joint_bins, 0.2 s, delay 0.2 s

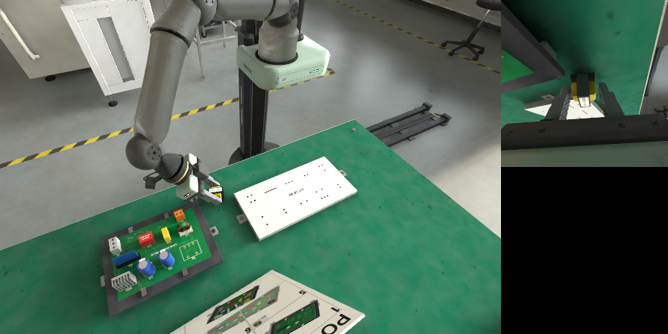R joints 69 71 26 62 3 72 -129, 449 -430 24, 16 55 -82, -96 29 0, 42. Torso joints 540. Camera 825 -525 578, -57 31 -76, 46 89 2

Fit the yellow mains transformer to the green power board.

128 128 128 128 128 128 128 0 128
